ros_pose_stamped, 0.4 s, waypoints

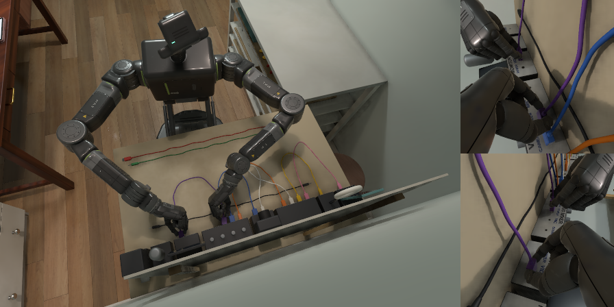R 717 -65 37, 77 11 -63, -14 99 1, 5, tips 18 33 124, 15 62 125, 6 45 63, -10 43 56, -22 42 50. L 684 99 35, 78 14 -61, -17 98 1, 5, tips 21 -31 124, 16 -59 125, 6 -44 70, -10 -40 62, -22 -39 56. Base. Camera 863 45 997, -42 12 -90, 15 99 6
right_pose: {position: {x: 0.7166, y: -0.0654, z: 0.0369}, orientation: {x: -0.059, y: 0.900, z: 0.035, w: 0.431}}
right_gripper: {position: 0.0050}
right_thumb: {thumb_x: 0.0176, thumb_y: 0.0333, thumb_z: 0.1241}
right_index: {index_x: 0.0154, index_y: 0.0616, index_z: 0.1251}
right_middle: {middle_x: 0.0065, middle_y: 0.0450, middle_z: 0.0626}
right_ring: {ring_x: -0.0104, ring_y: 0.0435, ring_z: 0.0556}
right_little: {little_x: -0.0224, little_y: 0.0419, little_z: 0.0505}
left_pose: {position: {x: 0.6845, y: 0.0992, z: 0.0348}, orientation: {x: -0.076, y: 0.894, z: 0.042, w: 0.439}}
left_gripper: {position: 0.0053}
left_thumb: {thumb_x: 0.0214, thumb_y: -0.0311, thumb_z: 0.1243}
left_index: {index_x: 0.0158, index_y: -0.0593, index_z: 0.1253}
left_middle: {middle_x: 0.0062, middle_y: -0.0435, middle_z: 0.0703}
left_ring: {ring_x: -0.0100, ring_y: -0.0403, ring_z: 0.0620}
left_little: {little_x: -0.0217, little_y: -0.0394, little_z: 0.0561}
base: {forward: 0.0000, left: 0.0000, turn_left: 0.000}

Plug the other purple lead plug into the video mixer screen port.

right_pose: {position: {x: 0.7237, y: -0.0662, z: 0.0366}, orientation: {x: -0.055, y: 0.898, z: 0.034, w: 0.435}}
right_gripper: {position: 0.0000}
right_thumb: {thumb_x: 0.0177, thumb_y: 0.0619, thumb_z: 0.1121}
right_index: {index_x: 0.0205, index_y: 0.0341, index_z: 0.1130}
right_middle: {middle_x: 0.0063, middle_y: 0.0451, middle_z: 0.0636}
right_ring: {ring_x: -0.0105, ring_y: 0.0437, ring_z: 0.0553}
right_little: {little_x: -0.0220, little_y: 0.0419, little_z: 0.0505}
left_pose: {position: {x: 0.6927, y: 0.1033, z: 0.0352}, orientation: {x: -0.062, y: 0.898, z: 0.031, w: 0.435}}
left_gripper: {position: 0.0000}
left_thumb: {thumb_x: 0.0165, thumb_y: -0.0405, thumb_z: 0.1221}
left_index: {index_x: 0.0166, index_y: -0.0527, index_z: 0.1234}
left_middle: {middle_x: 0.0061, middle_y: -0.0435, middle_z: 0.0704}
left_ring: {ring_x: -0.0100, ring_y: -0.0404, ring_z: 0.0627}
left_little: {little_x: -0.0214, little_y: -0.0395, little_z: 0.0559}
base: {forward: 0.0000, left: 0.0002, turn_left: 0.000}
